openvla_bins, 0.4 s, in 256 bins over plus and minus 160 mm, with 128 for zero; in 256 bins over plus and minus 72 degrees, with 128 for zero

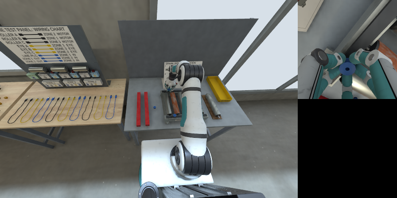R 214 -102 1054, 0 60 80, -24 78 -58, 21, tips 0 -18 147, 18 -5 147, 11 15 146, -11 15 147, -17 -6 147. Base. Camera 886, 0 -60 -80

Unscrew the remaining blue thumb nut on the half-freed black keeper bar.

128 128 128 128 135 138 38 128 119 132 141 126 135 136 138 134 121 138 134 117 124 134 128 128 128
